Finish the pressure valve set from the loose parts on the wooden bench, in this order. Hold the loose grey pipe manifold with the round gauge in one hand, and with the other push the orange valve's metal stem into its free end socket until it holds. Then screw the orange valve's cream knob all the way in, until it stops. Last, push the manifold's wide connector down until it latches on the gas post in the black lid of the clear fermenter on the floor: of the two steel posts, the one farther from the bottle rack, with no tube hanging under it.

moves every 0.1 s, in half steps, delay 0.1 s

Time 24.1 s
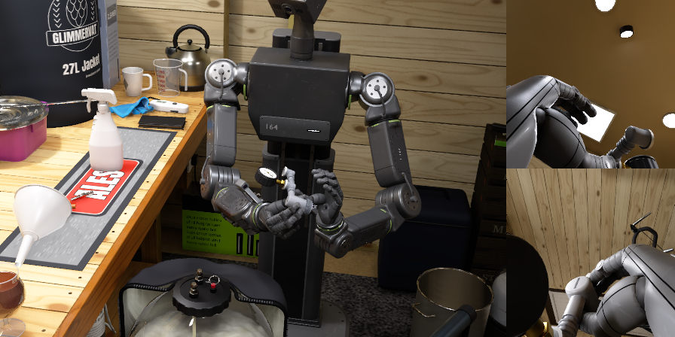C525 R528661550570434472477517404019t513524604i520554606m505556605r492536547l482535543e486703655 L534662577422449463443582507046t512490604i518431605m503431605r490431602l477429592e606708646

L478484495493496462500
L464482490494498469500
L452476484495498479500
L441476478
L435474477
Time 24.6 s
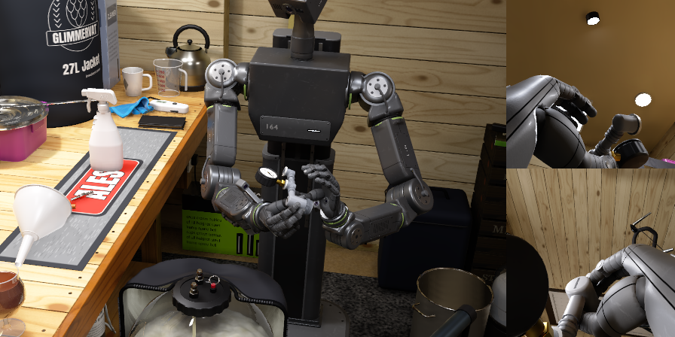C525 R528661550570434472477517404019t513524604i520554606m505556605r492536547l482535543e486703655 L528660574414465463461592503046t512490604i518431605m503431605r490431602l477429592e607703641

L436474475
L441476478
L450478483501500498500
L459482487
L468484492
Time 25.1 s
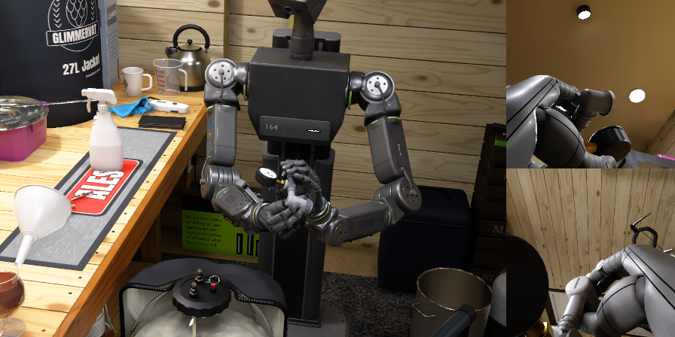C525 R528661550570434472477517404019t513524604i520554606m505556605r492536547l482535543e486703655 L518656570413466463463593502046t512490604i518431605m503431605r490431602l477429592e599701637

L474490493
L482492495
L488494496
L494496499
hold
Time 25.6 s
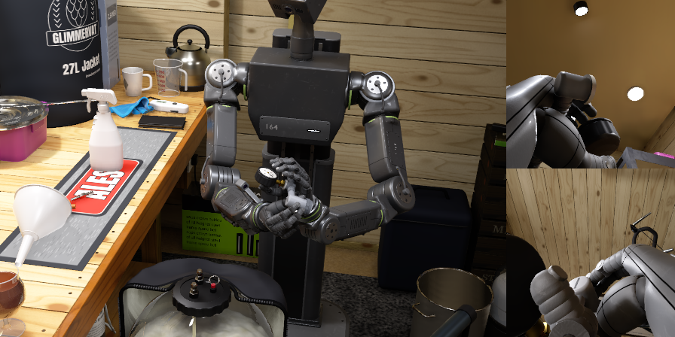C525 R528661550570434472477517404019t513524604i520554606m505556605r492536547l482535543e486703655 L513654568413467463463593503046t512490604i518431605m503431605r490431602l477429592e595699635

Rt502526490i498484494
Lt500497500i500503500m500502500r500503500l500502500
Lt500494500i500505500m500504500r500505500l500504500
Li500505500m500504500r500505500l500504500
Lt500495500i500505500m500504500r500505500l500504500
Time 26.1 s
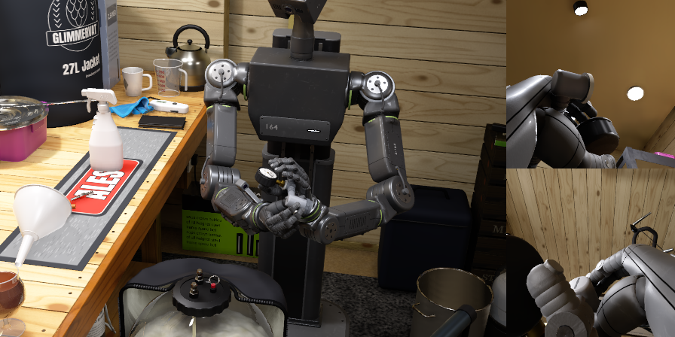C525 R528661550570434472477517404019t512524604i520554606m505556605r492536547l482535543e486703655 L513654568413467463463593503040t512486604i518435605m503434605r490434602l477432592e594699634

Lt500496500i500505500m500504500r500505500l500504500
Li500505500m500504500r500505500l500504500
Lt500497500i500505500m500504500r500505500l500504500
Lt500497500i500504500m500504500r500505500l500504500
Lt500496500i500504500m500504500r500505500l500505500
